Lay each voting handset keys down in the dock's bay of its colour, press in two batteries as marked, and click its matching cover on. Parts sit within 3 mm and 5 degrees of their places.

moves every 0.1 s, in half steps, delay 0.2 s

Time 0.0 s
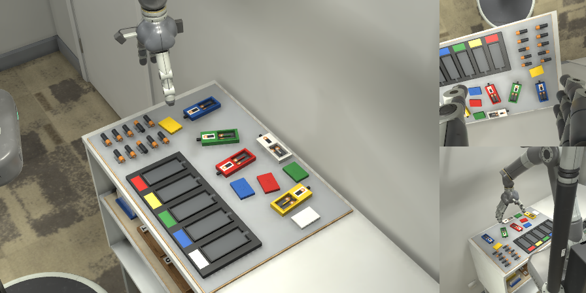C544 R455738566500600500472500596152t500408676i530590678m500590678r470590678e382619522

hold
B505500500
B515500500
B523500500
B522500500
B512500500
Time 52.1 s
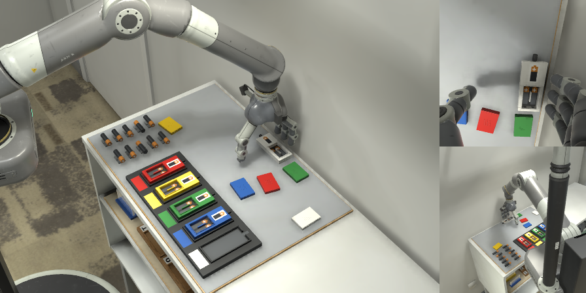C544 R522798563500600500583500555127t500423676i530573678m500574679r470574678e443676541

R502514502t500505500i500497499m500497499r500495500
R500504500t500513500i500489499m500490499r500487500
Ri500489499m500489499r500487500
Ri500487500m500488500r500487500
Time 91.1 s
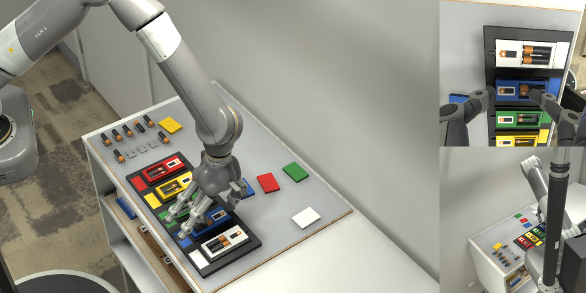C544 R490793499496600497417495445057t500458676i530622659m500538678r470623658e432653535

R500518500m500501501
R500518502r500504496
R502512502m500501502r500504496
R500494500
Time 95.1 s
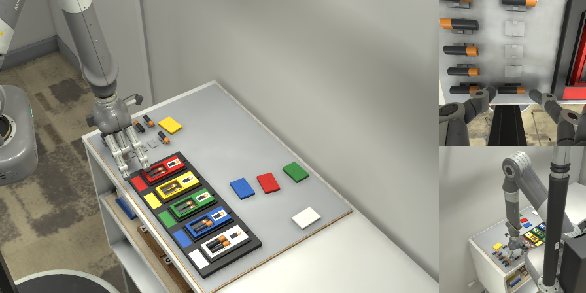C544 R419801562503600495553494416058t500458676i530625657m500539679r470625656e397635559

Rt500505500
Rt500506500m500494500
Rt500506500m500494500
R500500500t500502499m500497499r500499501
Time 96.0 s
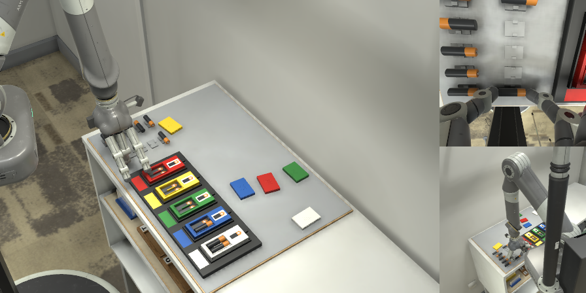C544 R419801563503600495553494416047t500463676i530622659m500533678r470621660e398636559

R500482500
R500492500
Ri500499501r500498501
R500498500
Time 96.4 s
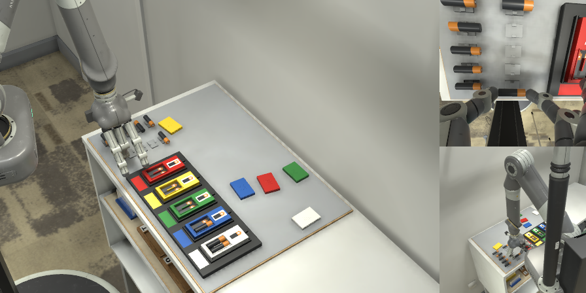C544 R419796562503600496553494416047t500463676i530614665m500533678r470615665e393632557

hold
hold
R509486492500492500500
R520472478500484500500
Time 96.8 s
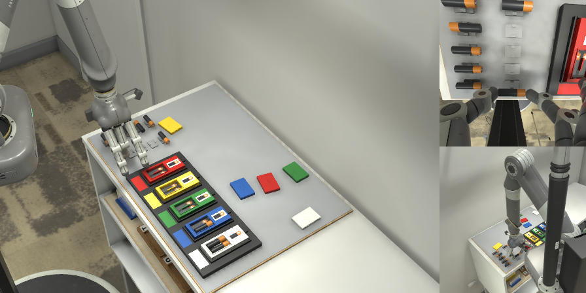C544 R419796562503600495553494416047t500463676i530614666m500533678r470613666e393631557

R538472454500470500500
R557480435500456502500
R568488426500450502500
R570494426500450500500e544500441
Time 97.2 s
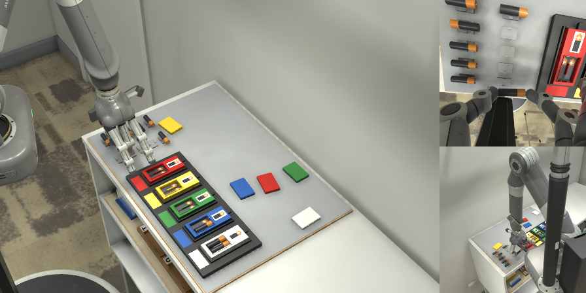C544 R424791557504600496564494424047t500463676i530613666m500533678r470613666e393628550

R568498426500452498500e538504452
R564500429498452500500e538506452
R564500429498450500500e537508444
R566500427500450500500e537508434
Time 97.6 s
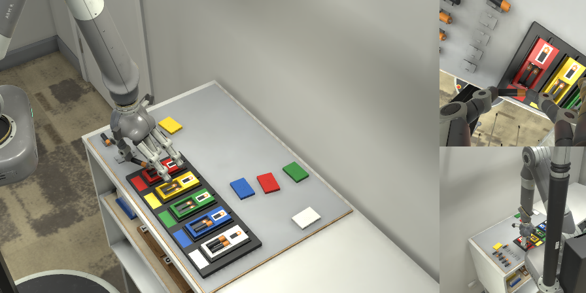C544 R439790541505600498588495454047t500463676i530613666m500533678r470613666e403628536

R566500427500450498500e536510428
R569500424500448498500e533514425
R571500422500446500500e532518419
R573500420500446500500e529522415
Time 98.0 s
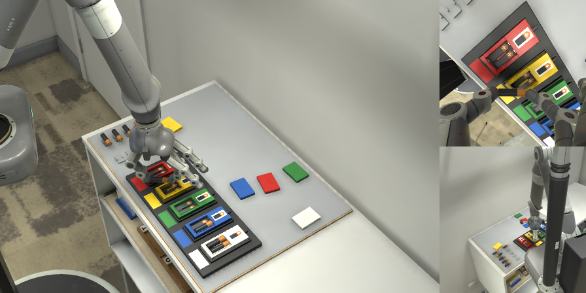C544 R453790525505600500599495491047t500463676i530613666m500533678r470613666e411630521

R578502414500444498500e529528413
R573506420500446498500e528532420
R552512442500460500500e524530443
R530516466500476500500e519524468
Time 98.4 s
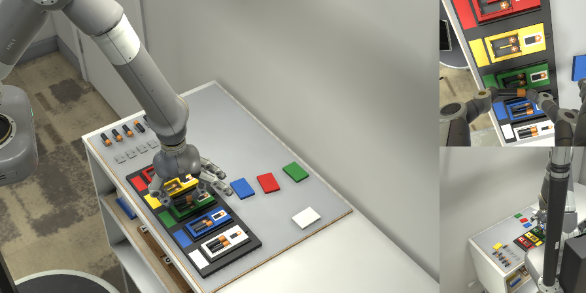C544 R470790506505600502594495534047t500463676i530613666m500533678r470613666e418635502

R514512487500490498500e512514486
R505504495500498498500e504504497
hold
R500500500
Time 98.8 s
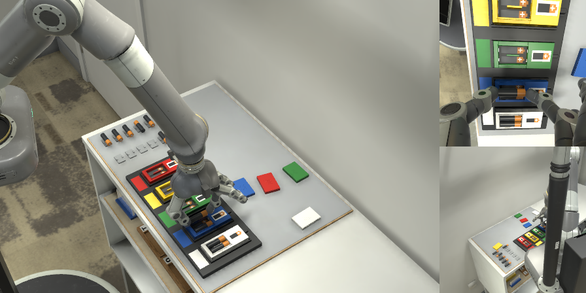C544 R478793497504600503584495553047t500463676i530613666m500533678r470613666e422640493

R500500502500500500500
hold
R500502500
R500512500498498502500
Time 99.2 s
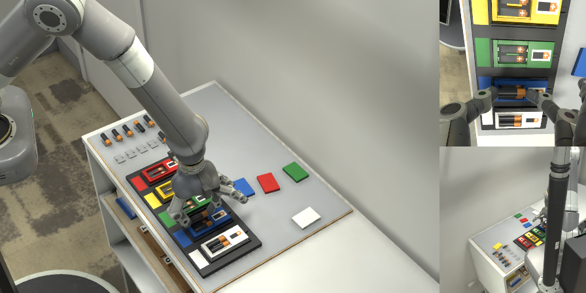C544 R478793497504600503584495553047t500463676i530613666m500533678r470613666e422640493

R502518500
R502516502498500502500
R500508500t500502500m500498500
Rt500501500m500499500
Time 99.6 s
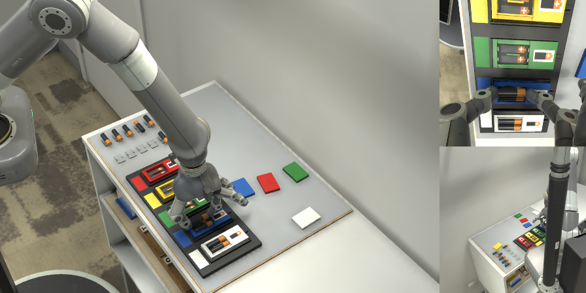C544 R478796497503600502584497554046t500463676i530613666m500533678r470613666e425643494

Rt500499500m500501500
R500504500t500497500m500503500
Rt500496500m500504500
Rt500496500m500505500
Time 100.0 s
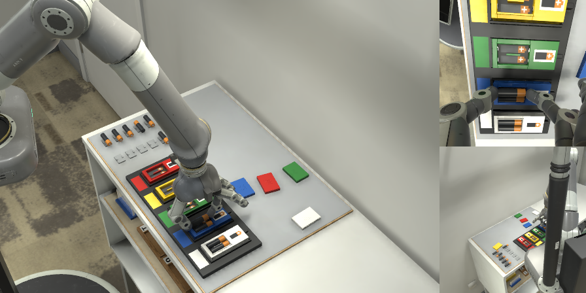C544 R478796497503600502584497554047t500463676i530613666m500533678r470613666e425643494

Rt500496500m500505501
Rm500505501
R500496502t500497500m500505501
R500484502m500506501
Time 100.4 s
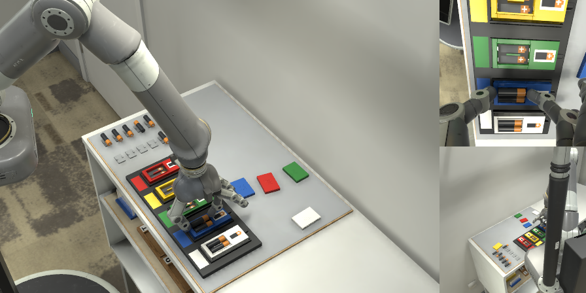C544 R478796497503600502584497554054t500458676i530613666m500535677r470613666e425643494

R493474495t500501500i500503498m500503500r500503498
R470478479i500507495m500501500r500507495
R456490470502500498500i500509493m500499500r500509493
R458500471i500507494r500508494
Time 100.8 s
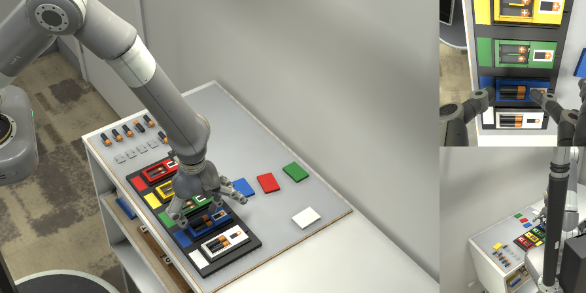C544 R477793496503600502584496554060t500457676i530615665m500540678r470614665e423641494

R470506479i500505496r500505496
R486516490r500503498
R496522499i500502498
R500520500500500500500r500501499
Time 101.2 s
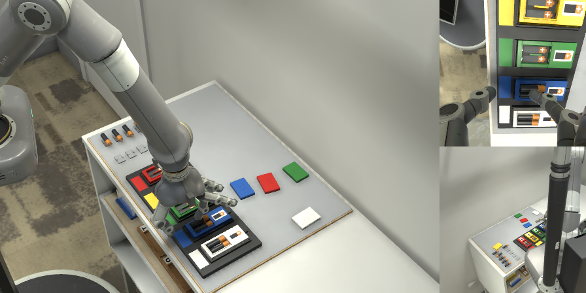C544 R469794491504600503584495554058t500458676i530624657m500539678r470624658e419638489

R500516500
R498514498
R498508498i500503497m500501502
R498492500i500503497
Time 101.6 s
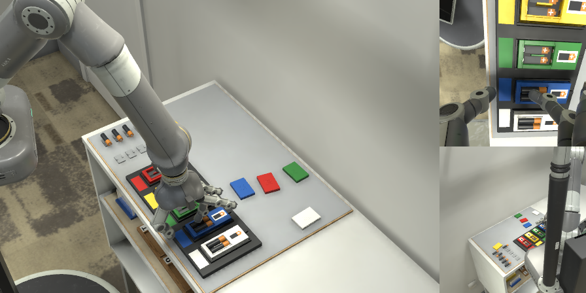C544 R469796491506600503584494554057t500458676i530620661m500539677r470625657e420639489

R500478500i500503497
R502476502i500503497
R500484500i500503497m500499500
R500492500i500503497
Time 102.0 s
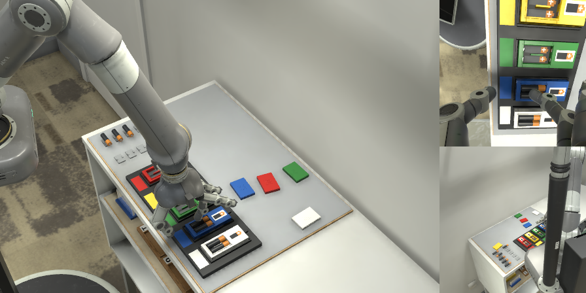C544 R469792491504600503584495554058t500458676i530619662m500540679r470625657e417637489

Ri500503497
hold
hold
R497496519500510500500
R492494542500522500500
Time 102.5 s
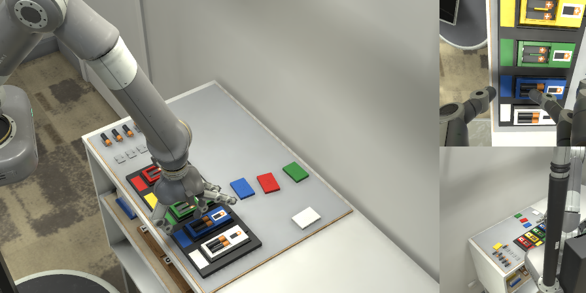C544 R469791491504600503584495554057t500458676i530616664m500539679r470625657e417636490

R483494572500534500500i500506495
R477496596500546500500
R476498604500552500500
R477500606500552500500i500505496
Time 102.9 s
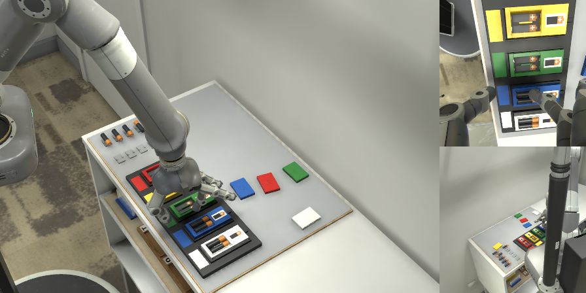C544 R467790500505600502592495540057t500458676i530616665m500539679r470625657e417634497

R476500602500550500500i500505496
R478500600500550500500i500505496
R478500600500550500500i500504496
R478500600500548500500i500503497
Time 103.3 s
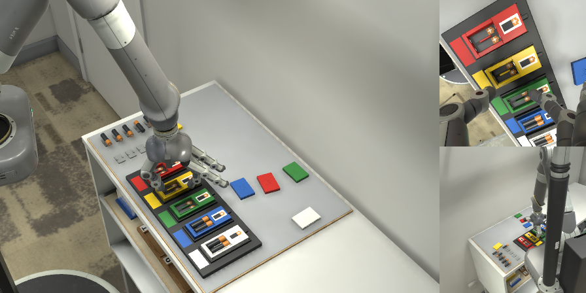C544 R462790523505600500600495501057t500458676i530620661m500539679r470625657e415632518

R476500602500548500500
R476500604500550500500
R477500606500552500500
R477502608500552500500
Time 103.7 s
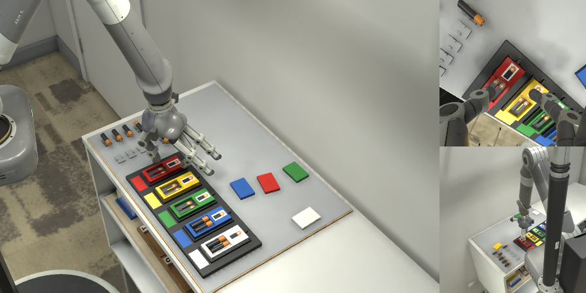C544 R457790546505600498593495462057t500458676i530624657m500539679r470625657e410633539

R476512612500554500500
R477522606500552500500
R483530574500536498500
R491532538502518498500
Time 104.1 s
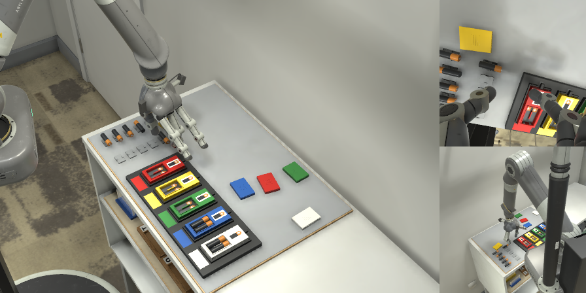C544 R452791570503600496569495428057t500458676i530625657m500539679r470625657e401637558

R498522513502508500500
R500510502
R500502500
hold
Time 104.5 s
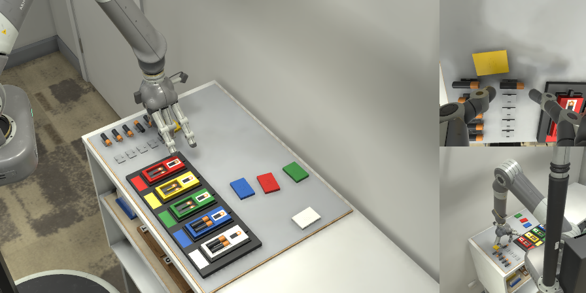C544 R450797581503600495554494416057t500458676i530625657m500539679r470625657e399643569

hold
R500502500
R502516500
R502528500
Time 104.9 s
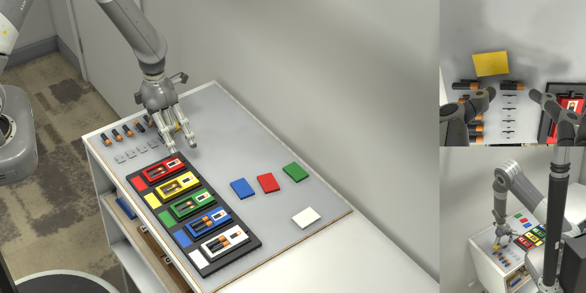C544 R450797581503600495554495416057t500458676i530625657m500539679r470625657e399643568

R502524500
R502512500t500504500m500495499
R500506498t500505500m500494499
Rt500505500
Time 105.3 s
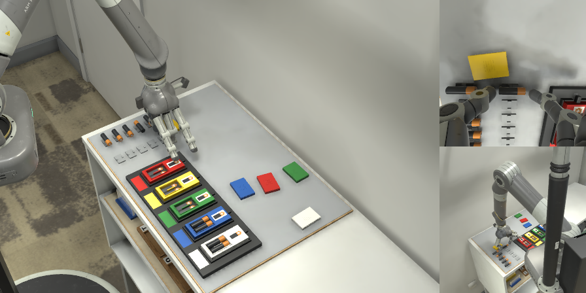C544 R450802581503600495554495416057t500458676i530625657m500539679r470625657e402646570

R500500500t500505500m500495500
Rt500505500m500495500
Rt500501500m500499500
Rt500502499i500497503m500497499r500498502
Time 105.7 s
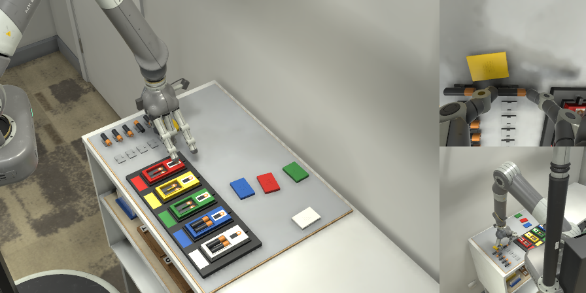C544 R450803581503600496554495416048t500462676i530625657m500534678r470625657e402647570

Ri500493505r500496504
R500498500t500504499i500493506m500495499r500495504
R500490500r500496504
R500480500i500495504r500497503
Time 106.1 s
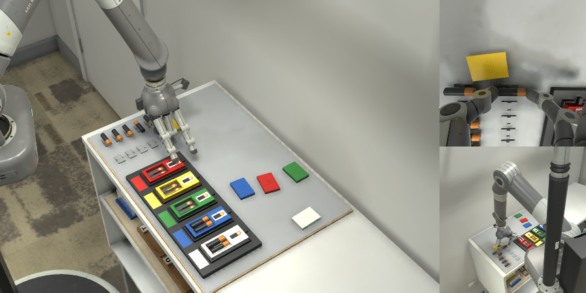C544 R450803581503600496554495416047t500463676i530620661m500533678r470622659e402647570

R500474500r500495504
R500472500r500497502
R500480500i500498501r500499500
R500492498
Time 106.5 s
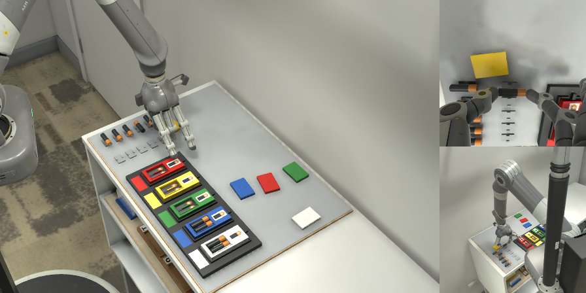C544 R450798581503600496554495416046t500463676i530615665m500533678r470616664e400644569

R500498500
R500498500
hold
hold
R502488489500494500500
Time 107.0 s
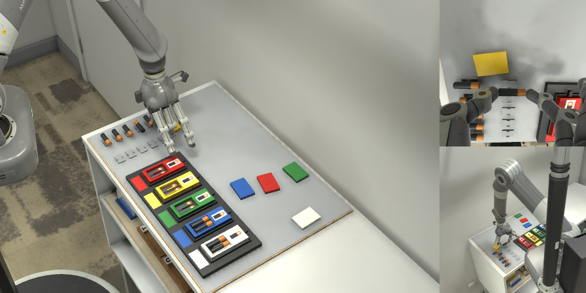C544 R450796581503600496554495416046t500464676i530613666m500533678r470612667e399643568

R507474474500484500500
R517470446500466500500
R524476418500450500500
R527486404500442502500
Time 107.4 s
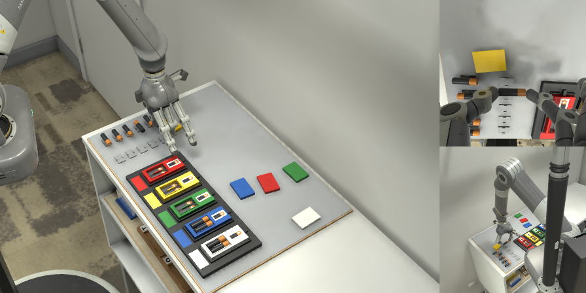C544 R451793578503600496559494419046t500464676i530613666m500533678r470612667e399640565

R529494401500440502500
R527500402500440500500
R527500404500440500500
R527500404500442500500
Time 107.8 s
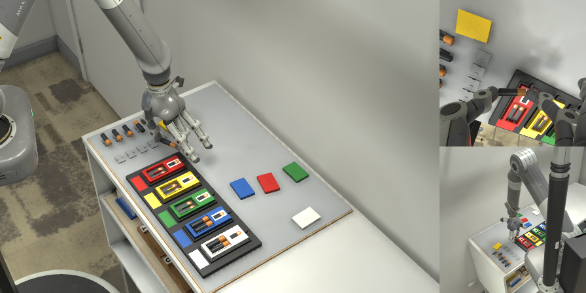C544 R457790556505600498590495457046t500464676i530613666m500533678r470612667e409634543

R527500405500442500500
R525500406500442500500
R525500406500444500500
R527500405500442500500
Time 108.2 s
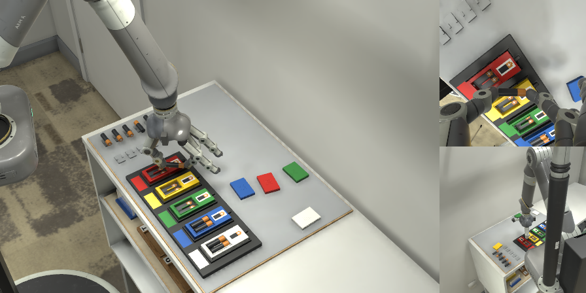C544 R462790537506600500600495496046t500464676i530613666m500533678r470612667e414633528

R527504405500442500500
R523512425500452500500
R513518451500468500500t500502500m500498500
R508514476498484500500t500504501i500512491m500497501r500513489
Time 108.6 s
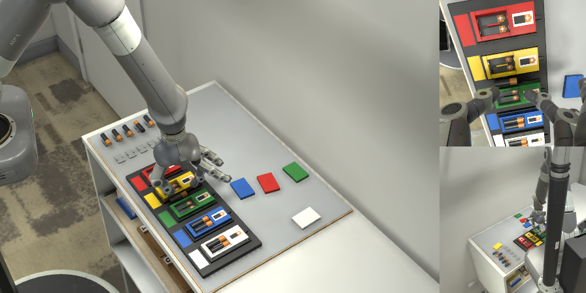C544 R468790516505600503591494540040t500466675i530613666m500530677r470612667e418634508

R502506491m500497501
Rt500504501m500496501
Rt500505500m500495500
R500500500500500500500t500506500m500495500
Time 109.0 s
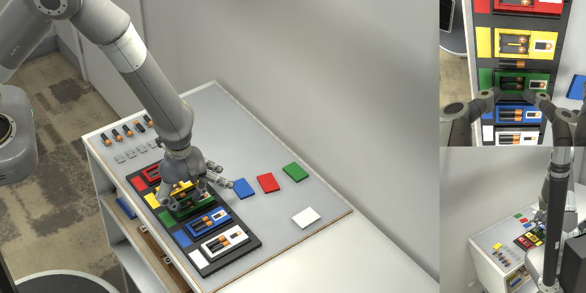C544 R470793509504600503584495555035t500469676i530622660m500527678r470617663e421637501

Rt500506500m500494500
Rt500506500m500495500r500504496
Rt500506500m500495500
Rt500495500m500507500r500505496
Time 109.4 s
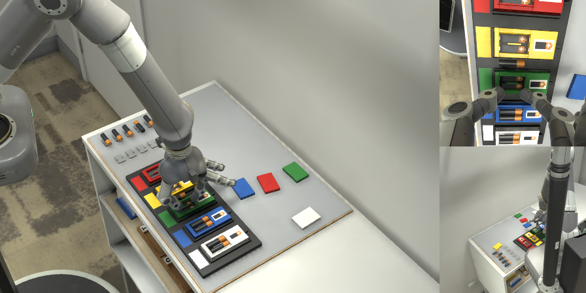C544 R470793509504600503584495554022t500475676i530625657m500521678r470621661e421637501

Rt500485500m500517500
Rt500481500m500520500
hold
hold
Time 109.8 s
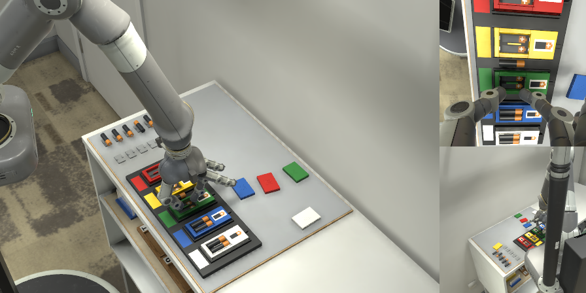C544 R470793509504600503584495554028t500473676i530625657m500525678r470622660e421637501

hold
hold
hold
hold
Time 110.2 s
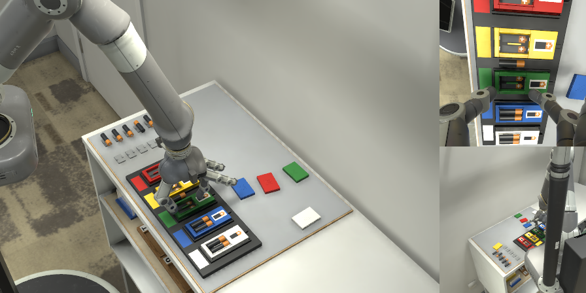C544 R470793509504600503584495554056t500459676i530625657m500539678r470623658e421637501

hold
R493496507
R487494517498500502500
R477500531497500505500
R471508542497498505500
R476514535
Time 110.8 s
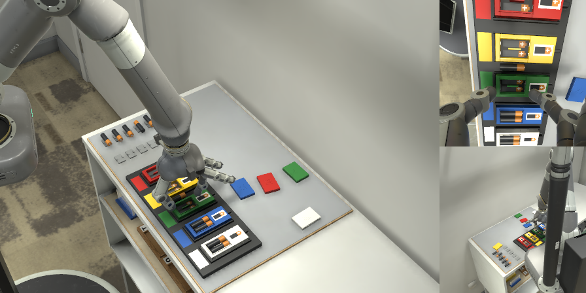C544 R468792511503600502584496554056t500459676i530625657m500539678r470623658e420636503

R484514521498500502500
R492510510
R499504504
hold
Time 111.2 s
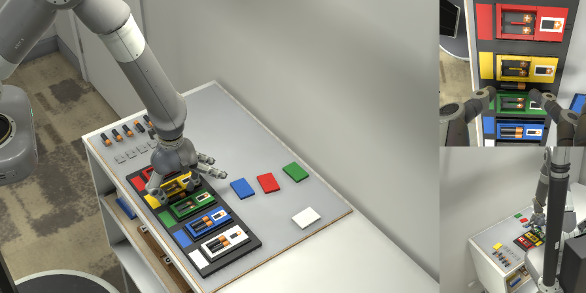C544 R463795518501600501584499555056t500459676i530625657m500539678r470623658e421637509

hold
hold
R500514500
R500528500
R500524500
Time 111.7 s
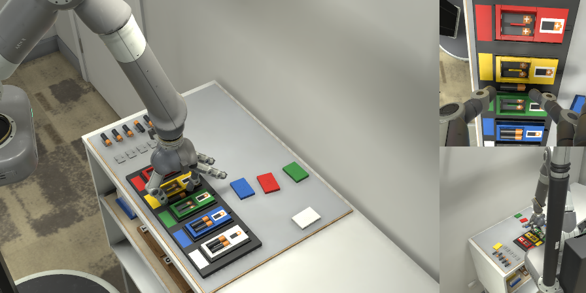C544 R463797518501600501584499555056t500459676i530625657m500539678r470623658e422638510

R500514500t500505500m500495500r500501499
hold
Rm500495500
Rt500506500m500494500
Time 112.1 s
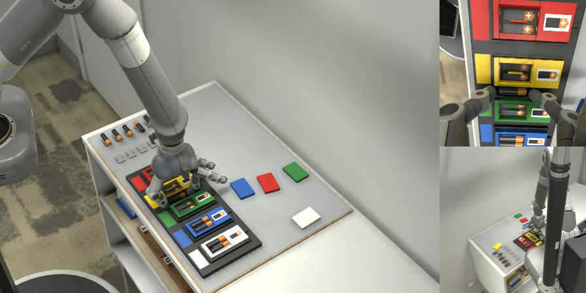C544 R463800518500600501584499555055t500460676i530625657m500538678r470623658e424640510

hold
hold
Rt500506499m500494499
Rt500506499m500494499
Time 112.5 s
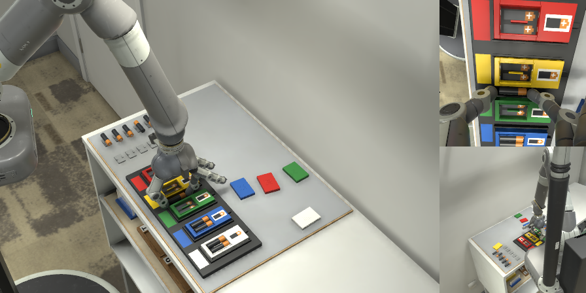C544 R463800518500600500584500555051t500461677i530625657m500535679r470622659e424640511

hold
Rt500502499m500498499
R502504502t500504499i500498502m500496499r500500499
R502496502i500496504r500498501
R502484502i500495504r500498502
